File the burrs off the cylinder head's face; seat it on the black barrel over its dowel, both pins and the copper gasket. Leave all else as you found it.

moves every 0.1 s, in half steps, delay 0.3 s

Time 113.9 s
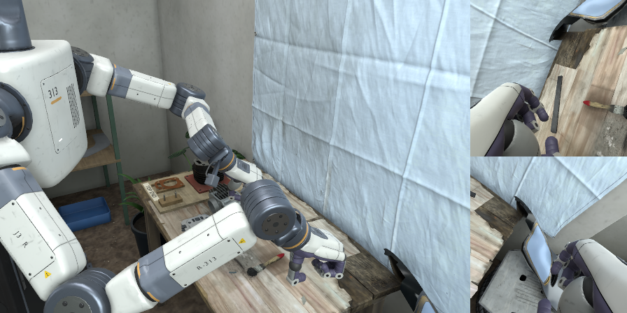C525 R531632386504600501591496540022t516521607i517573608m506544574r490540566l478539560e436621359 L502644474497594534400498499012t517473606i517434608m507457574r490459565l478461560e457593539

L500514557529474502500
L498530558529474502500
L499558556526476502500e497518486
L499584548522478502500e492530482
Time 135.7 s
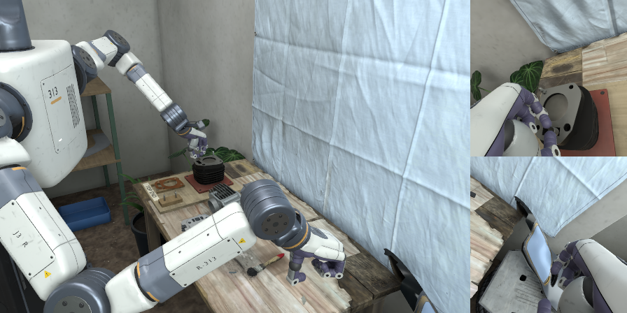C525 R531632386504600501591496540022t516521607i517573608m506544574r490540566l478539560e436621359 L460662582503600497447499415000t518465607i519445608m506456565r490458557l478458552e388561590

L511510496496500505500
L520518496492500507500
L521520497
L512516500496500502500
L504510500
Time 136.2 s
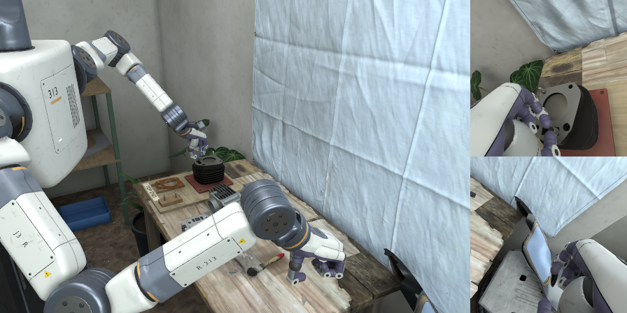C525 R531632386504600501591496540022t516521607i517573608m506544574r490540566l478539560e436621359 L460663582502600496447498415000t518465607i519445608m506456565r490458557l478458552e388562590

hold
hold
hold
L501502502
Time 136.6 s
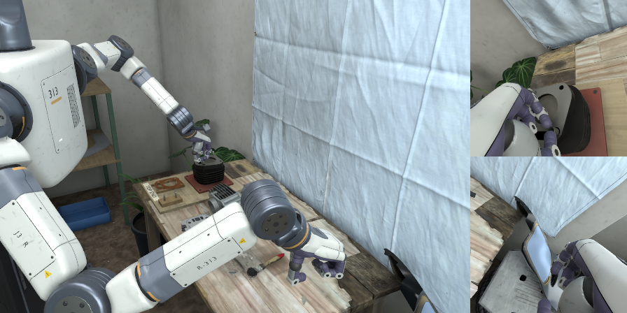C525 R531632386504600501591496540022t516521607i517573608m506544574r490540566l478539560e436621359 L463667581499600493447494415000t518465607i519445608m506456565r490458557l478458552e391565590

hold
L501502502
L501502502
L501504502
L500504500
L500504500
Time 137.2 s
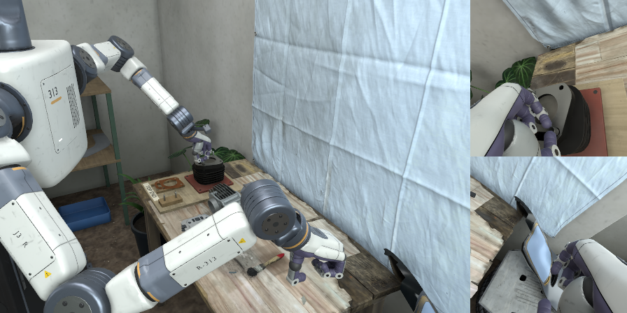C525 R531632386504600501591496540022t516521607i517573608m506544574r490540566l478539560e436621359 L463667581499600493447494415000t518465607i519445608m506456565r490458557l478458552e391566590

L500504500
hold
L500502500
hold
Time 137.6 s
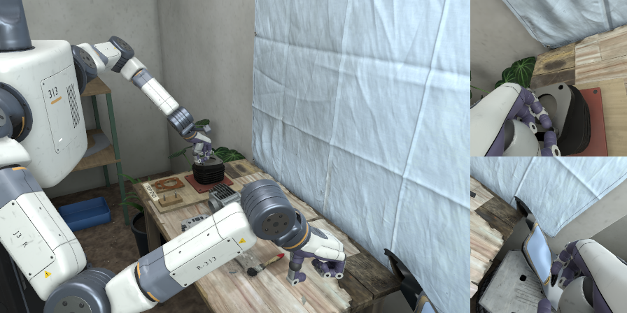C525 R531632386504600501591496540022t516521607i517573608m506544574r490540566l478539560e436621359 L464668582499600493447494415000t518465607i519445608m506456565r490458557l478458552e391566590

hold
hold
L499502498
Lt501495497
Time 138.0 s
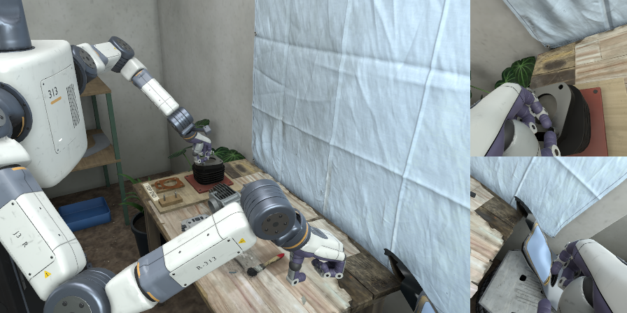C525 R531632386504600501591496540022t516521607i517573608m506544574r490540566l478539560e436621359 L464668582499600493447494415000t518465607i519445608m506456565r490458557l478458552e391566590

L499502498
hold
hold
hold
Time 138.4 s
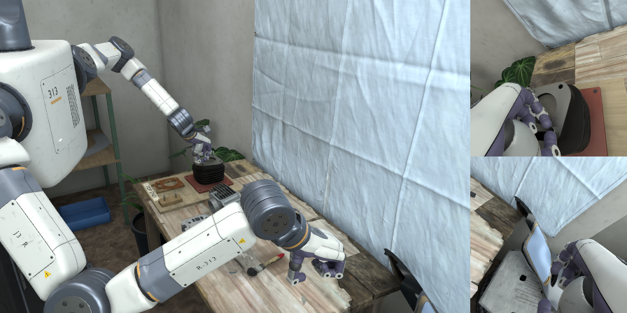C525 R531632386504600501591496540022t516521607i517573608m506544574r490540566l478539560e436621359 L463668582499600493447494415000t518465607i519446607m506456565r490458557l478458552e391566590

L499502498
hold
hold
hold
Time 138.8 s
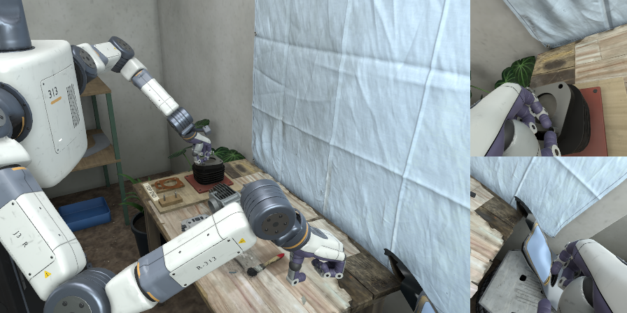C525 R531632386504600501591496540022t516521607i517573608m506544574r490540566l478539560e436621359 L463668582499600493447494415000t518465607i519446607m506456565r490458557l478458552e391566590

hold
hold
L502498499
L500498500494500497500
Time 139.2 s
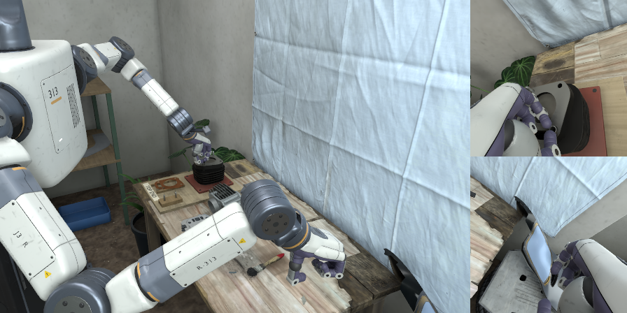C525 R531632386504600501591496540022t516521607i517573608m506544574r490540566l478539560e436621359 L463668581499600493447494415000t518465607i519445608m506456565r490458557l478458552e391566590

L501498502484500493500
L497500504478500489500
L498500505474500487500i500502500
L497502506474500487500t499498502i500501502m500501510r501502509l501503507
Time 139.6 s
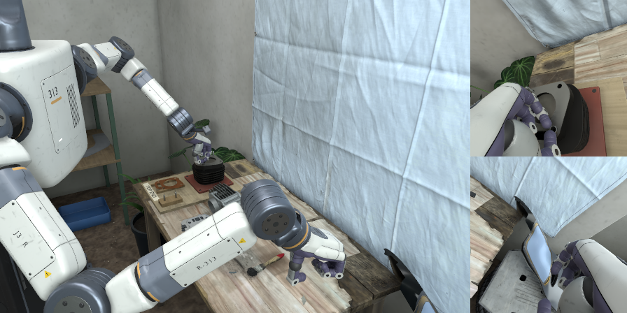C525 R531632386504600501591496540022t516521607i517573608m506544574r490540566l478539560e436621359 L463668581500600492447493415000t518464606i519445608m506456565r490458557l478458552e391566590

L497502506474500487500
L497502504476500486500t499497501r500501507
L497500504477500488500t500499500i500502499l500500502
L498500501486500492500t501497498i501504497m500499499r500500499l500499499
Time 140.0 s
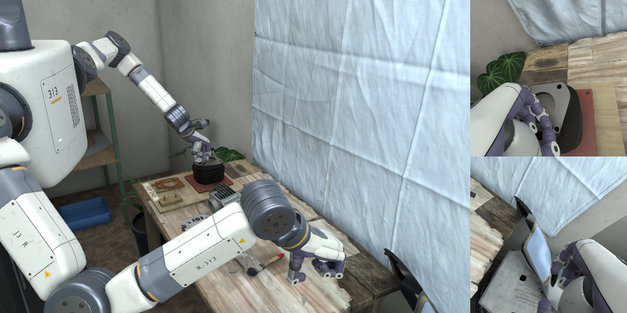C525 R531632386504600501591496540022t516521607i517573608m506544574r490540566l478539560e436621359 L463668581508597475446483417000t518461605i519448607m506456566r490459559l478459553e388561590

Lm500500497r500500497l500499498
L500500500t500498498i501503498m500500497l501500497
L500500500l501500498
L500498500t500499499i500501499m500500499r500500499
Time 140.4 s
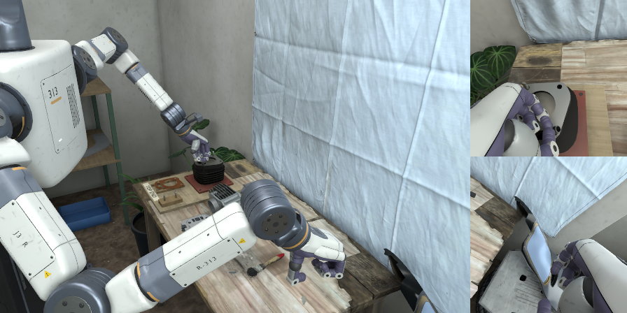C525 R531632386504600501591496540022t516521607i517573608m506544574r490540566l478539560e436621359 L463668581515591462445476420000t517460607i519448609m506457574r490460566l479461559e386559590

L500494500t500504500i499495500m500500501r500500501l500500501
L500488500t500508501i499489500m500500503r500500502l500500502
L500486500t500509502i498489500m500500502
L502486499507502505500t500507501m500500502r500500502l500500502
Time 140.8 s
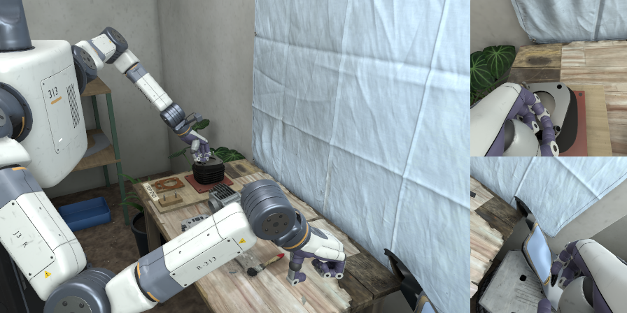C525 R531632386504600501591496540022t516521607i517573608m506544574r490540566l478539560e436621359 L463668581516591462445476420000t518460606i520449608m506457571r490460563l479461556e386558590

L504490495517506514500
L508494493525510520500t500501499
L507496492529510523500
L506496494530510522500
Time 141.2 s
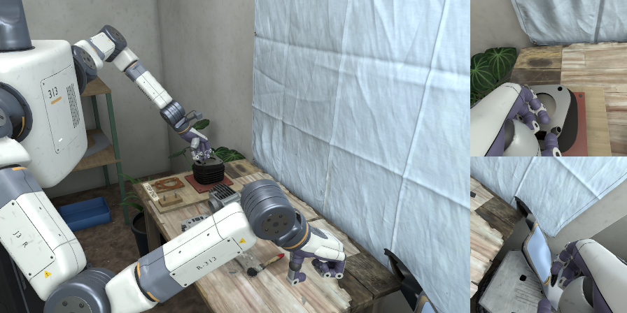C525 R531632386504600501591496540022t516521607i517573608m506544574r490540566l478539560e436621359 L463666581516591462445476420005t518468607i518438608m506457573r490460565l479461558e385557590

L505496493529510523500
L506498494529510523500
L508498493529510523500
L506500494530510522500
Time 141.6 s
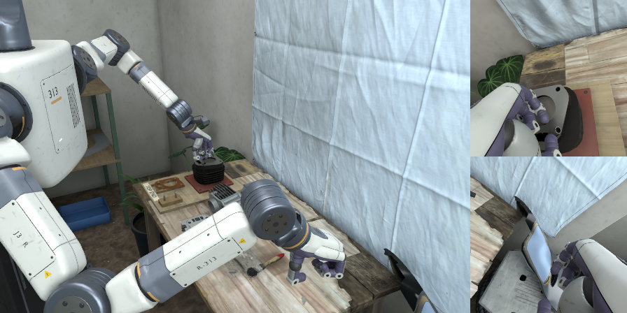C525 R531632386504600501591496540022t516521607i517573608m506544574r490540566l478539560e436621359 L464665581499598481442484420008t518470606i518437608m507457574r490460566l479461559e388561590

L506500494530510522500
L507502492530510522500
L507504492529508523500
L506506494529508523500
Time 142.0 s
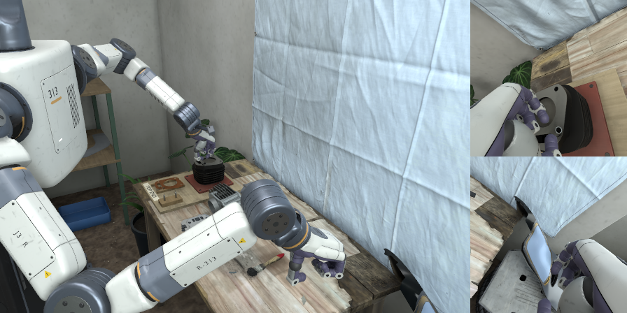C525 R531632386504600501591496540022t516521607i517573608m506544574r490540566l478539560e436621359 L464664581483599501439490422008t518470606i518437608m507457574r490460566l479461559e393569590

L506506494529510523500
L505506493529510520500
L505506493529510520500
L508506493529510523500
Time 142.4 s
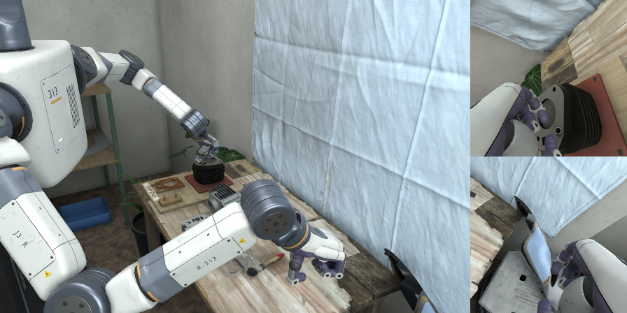C525 R531632386504600501591496540022t516521607i517573608m506544574r490540566l478539560e436621359 L465665580469592522435496424008t518470606i518437608m507457574r490460566l479461559e400578587

L508508493529510523500
L506506494523508517500
hold
L500500500504500503500
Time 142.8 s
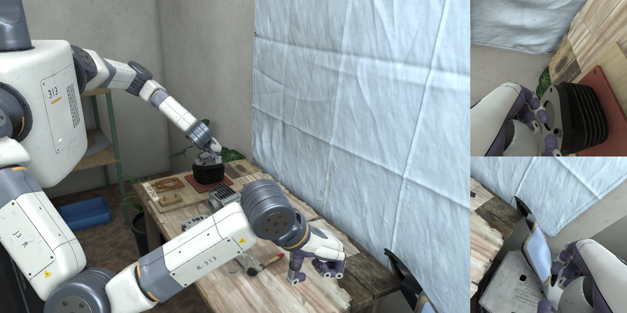C525 R531632386504600501591496540022t516521607i517573608m506544574r490540566l478539560e436621359 L466665579458580542430501429008t518470606i518437608m507457574r490460566l479461559e408587583

hold
hold
hold
L500502500
